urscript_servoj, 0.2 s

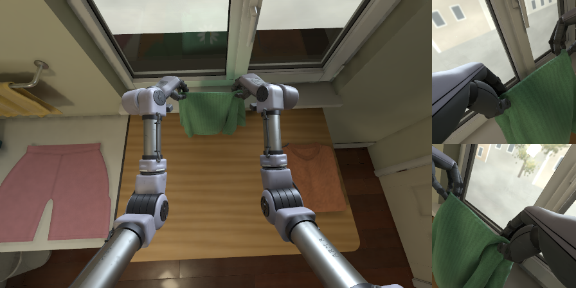R joints 31 -7 79 27 -63 -21, 675 -102 347, 19 35 -92, 87 37 32, 1, tips 17 44 122, 22 60 126, 5 60 126, -12 58 120, -29 53 109. L joints 31 -7 80 25 -63 -17, 675 109 348, 18 -35 -92, -90 32 -30, 1, tips 16 -44 123, 22 -60 126, 5 -60 127, -12 -57 120, -29 -51 109. Torso joints 738. Base. Camera 215 -2 985, 36 -1 -93, -4 -100 0
servoj([0.5432, -0.1226, 1.3796, 0.4691, -1.0974, -0.3752]) # right
rq_move(254) # right
set_thumb([0.017, 0.044, 0.122]) # right
set_index([0.022, 0.060, 0.126]) # right
set_middle([0.005, 0.060, 0.126]) # right
set_ring([-0.012, 0.058, 0.120]) # right
set_little([-0.029, 0.053, 0.109]) # right
servoj([0.5381, -0.1215, 1.3892, 0.4301, -1.0927, -0.3000]) # left
rq_move(252) # left
set_thumb([0.016, -0.044, 0.123]) # left
set_index([0.022, -0.060, 0.126]) # left
set_middle([0.005, -0.060, 0.127]) # left
set_ring([-0.012, -0.057, 0.120]) # left
set_little([-0.029, -0.051, 0.109]) # left
set_torso([0.738])
set_base([0.000, 0.000, 0.0000])

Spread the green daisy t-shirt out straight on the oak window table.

servoj([0.6046, -0.1139, 1.2525, 0.4812, -1.0344, -0.4142]) # right
rq_move(255) # right
set_thumb([0.019, 0.069, 0.108]) # right
set_index([0.020, 0.038, 0.117]) # right
set_middle([0.005, 0.050, 0.121]) # right
set_ring([-0.012, 0.057, 0.120]) # right
servoj([0.5981, -0.1183, 1.2624, 0.4360, -1.0257, -0.3357]) # left
rq_move(255) # left
set_thumb([0.020, -0.072, 0.108]) # left
set_index([0.020, -0.038, 0.117]) # left
set_middle([0.005, -0.047, 0.120]) # left
set_ring([-0.012, -0.055, 0.120]) # left
